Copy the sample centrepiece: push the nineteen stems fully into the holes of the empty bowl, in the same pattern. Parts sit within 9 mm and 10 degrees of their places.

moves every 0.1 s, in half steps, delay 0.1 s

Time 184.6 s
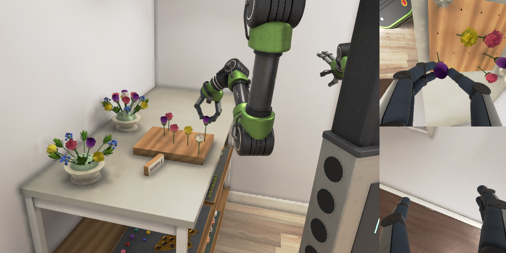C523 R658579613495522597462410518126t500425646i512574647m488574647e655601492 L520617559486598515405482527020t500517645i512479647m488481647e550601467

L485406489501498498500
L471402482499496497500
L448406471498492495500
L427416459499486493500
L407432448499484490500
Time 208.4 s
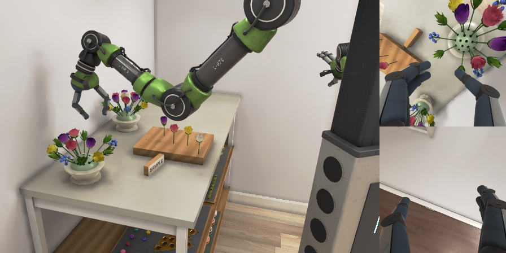C523 R658579613495522597461410518126t500425646i512574647m488574647e655601492 L426602516521598502405521475046t500532646i512469646m488469646e502584484

L624520544519500504500
L623522543519500504500
L624522541517498503500
L623524543517498503500
L623526543517498503500
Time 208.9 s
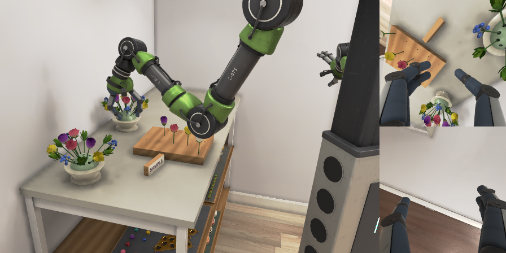C523 R658579613495522597461410518126t500425646i512574647m488574647e655601492 L452607526518597515405521477046t500532646i512469646m488469646e522594479

L621528542517500503500
L621530542517500503500
L619530541516500504500
L616532542516498504500
L608532540516498504500
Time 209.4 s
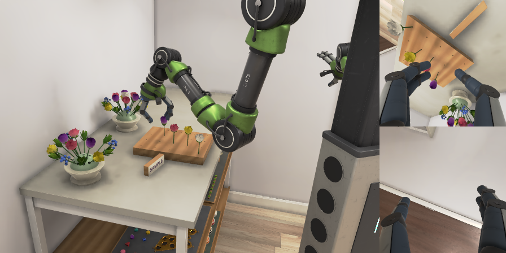C523 R658579613495522597461410518126t500425646i512574647m488574647e655601492 L479614536514595527404520479046t500532646i512469646m488469646e541600469

L597530536515500502500
L582528530512500502500
L566526525511500501500
L552528522509500500500
L532532520
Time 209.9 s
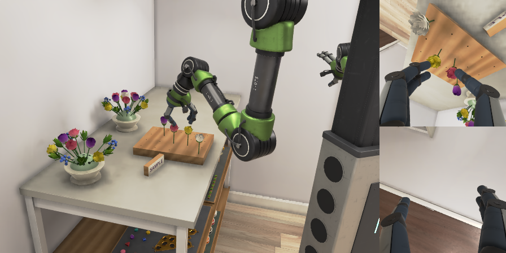C523 R658579613495522597462410518126t500425646i512574647m488574647e655601492 L498620544511593536404520480046t500532646i512469646m488469646e550601459

L519536515
L508536514
L506528510
L503516506
L502506501
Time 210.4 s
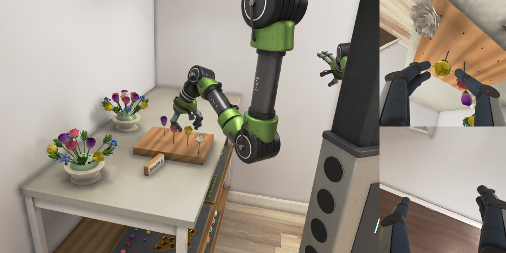C523 R658579613495522597462410518126t500425646i512574647m488574647e655601492 L502628548512592537404520481046t500532646i512469646m488469646e551601458

hold
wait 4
L498500499
hold
hold
L499498497
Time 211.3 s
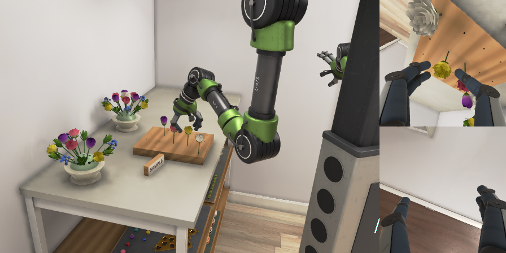C523 R658579613495522597462410518126t500425646i512574647m488574647e655601492 L502628548512592538404520481046t500532646i512469646m488469646e551601458

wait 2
Lt500498500i500501500m500501500
Lt500495500i500505500m500505500
Lt500495500
Lt500495500m500505500
Lt500495500i500504500m500505500
Lt500495500i500504500m500505500
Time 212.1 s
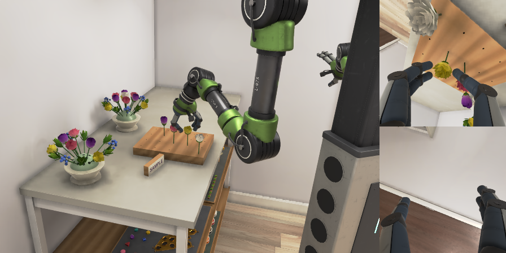C523 R658579613495522597462410518126t500425646i512574647m488574647e655601492 L502628548512592538404520481036t500527646i512473646m488474646e551601458

Lt500495500i500504500
Lt500499500i500499500m500505500
Lm500505500
Lt500497499i500502500m500501500
Lt500493498i500505499m500502499
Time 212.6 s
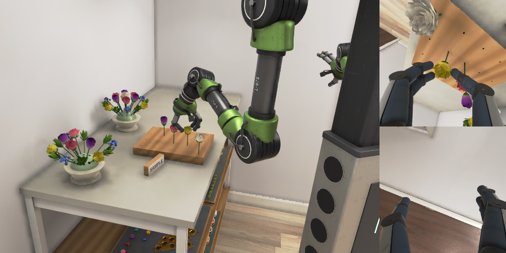C523 R658579613495522597462410518126t500425646i512574647m488574647e655601492 L502628548512592538404520481031t500524646i512474647m488479647e551601458

Li500504499m500501499
Lt500495499m500503499
L501488498i500504499
L501470498m500504499
L501452498i500505499
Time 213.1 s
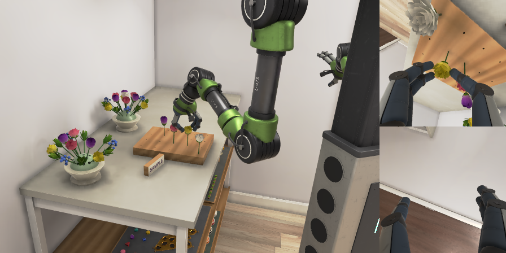C523 R658579613495522597462410518126t500425646i512574647m488574647e655601492 L502627548512592538404520481029t500522645i512474647m488478647e550601459

L499444497t500495499
L490446497497498501500
L478454495494498503500m500504499
L455464491487496507500
L432474487479494509500t500495498
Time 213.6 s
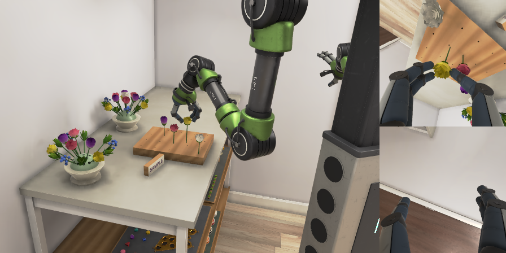C523 R658579613495522597462410518126t500425646i512574647m488574647e655601492 L499616547510593536404519479029t500522646i512475647m488478647e547601465

L409480483473492512500m500505499
L390484480467490514500i500505499
L380486477466488516500i500506499
L377488475463488516500t500494499
L377490475463488516500
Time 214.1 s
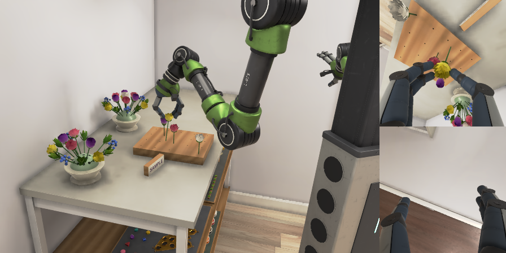C523 R658579613495522597461410518126t500425646i512574647m488574647e655601492 L477613543500599515405504470028t500522645i512475647m488478647e536598479

L375494474463490516500
L375496474463490516500m500505498
L375498474465488517500
L378500473465488517500
L380502472465490517500
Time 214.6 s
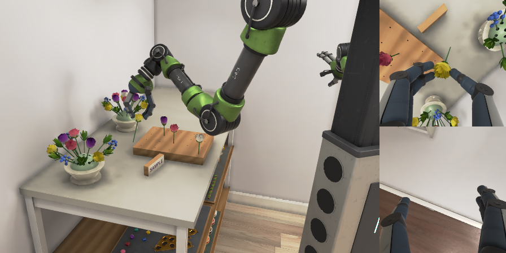C523 R658579613495522597461410518126t500425646i512574647m488574647e655601492 L449612537488598487408484464028t500522646i512475647m488478646e522591491

L392504472469492515500
L407506474474492513500
L425508474480494512500
L438510475483496511500
L455512477487498507500
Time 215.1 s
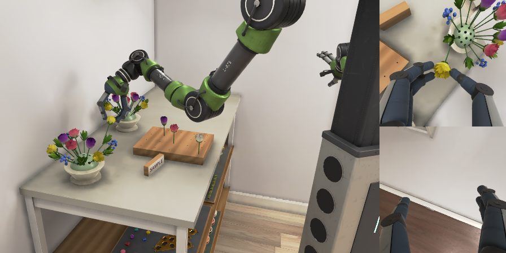C523 R658579613495522597461410518126t500425646i512574647m488574647e655601492 L428613531482592466412469463028t500522646i512475647m488478646e513585496

L473514478493498505500
L486510483
hold
hold
hold
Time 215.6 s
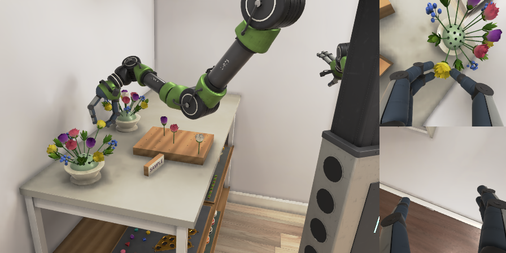C523 R658579613495522597461410518126t500425646i512574647m488574647e655601492 L421616527479589461414464464028t500522646i512475647m488478646e510583497

L503498499
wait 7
L503498499
hold
hold
hold
L506498494
L508500490
L504506484
L502512480
